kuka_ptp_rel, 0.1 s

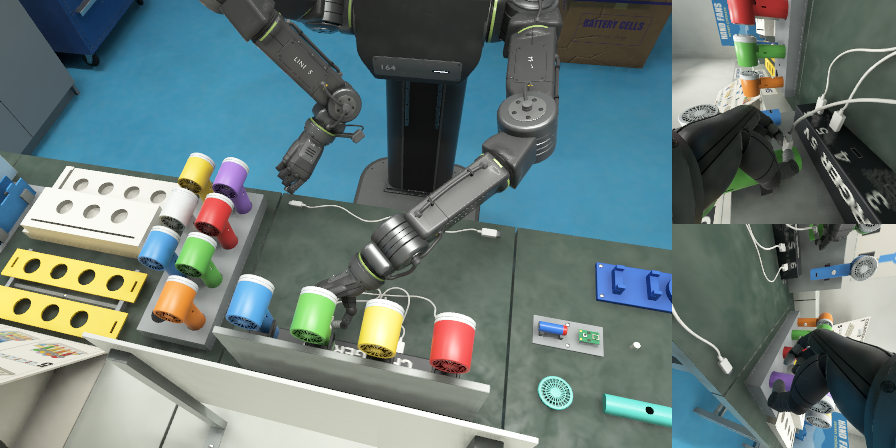R joints 137 21 -144 137 66 -81 96, 423 -220 898, 0 -64 -77, 100 -1 1, 13, tips 14 21 91, 14 58 92, 6 37 62, -8 33 56, -18 33 50. L joints 92 7 -102 50 112 -25 -73, 730 -57 911, 72 -4 -69, 2 100 -3, 3, tips 17 -28 90, 15 -49 92, 5 -38 53, -9 -37 47, -18 -36 42. Torso joints 606. Base. Camera 1002 109 1701, -51 -21 -83, -24 97 -10

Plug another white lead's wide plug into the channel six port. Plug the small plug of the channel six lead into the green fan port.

R: PTP_REL {A1 0.03, A2 0.03, A3 -0.02, A4 0.06, A5 -0.02, A6 -0.01, A7 0.03}
L: PTP_REL {A1 0.32, A2 -0.21, A3 -0.60, A4 0.13, A5 -0.41, A6 0.37, A7 1.24}
L: GRIP(0.0)
